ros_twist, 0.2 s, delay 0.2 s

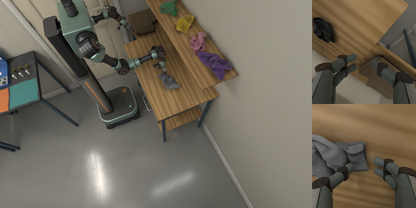R 538 -211 845, 1 -3 -100, -25 97 -4, 40, tips 0 -29 145, 12 28 146, -12 28 147. L 420 273 952, 48 -13 -87, -41 84 -35, 28, tips 0 23 145, 12 -22 146, -12 -22 146. Base. Camera 211 -1122 2148, 11 43 -90, 93 -36 -6

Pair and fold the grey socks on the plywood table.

right_twist: {linear: {x: 0.002, y: -0.004, z: -0.029}, angular: {x: 0.00, y: 0.00, z: 0.00}}
right_gripper: {position: 0.037}
right_thumb: {thumb_x: 0.000, thumb_y: -0.019, thumb_z: 0.001}
right_index: {index_x: 0.000, index_y: 0.012, index_z: 0.007}
right_middle: {middle_x: 0.000, middle_y: 0.014, middle_z: 0.001}
left_twist: {linear: {x: 0.000, y: 0.000, z: 0.000}, angular: {x: 0.00, y: 0.00, z: 0.00}}
left_gripper: {position: 0.028}
left_thumb: {thumb_x: 0.000, thumb_y: 0.000, thumb_z: 0.000}
left_index: {index_x: 0.000, index_y: 0.000, index_z: 0.000}
left_middle: {middle_x: 0.000, middle_y: 0.000, middle_z: 0.000}
cmd_vel: {linear: {x: 0.000, y: 0.000}, angular: {z: 0.00}}
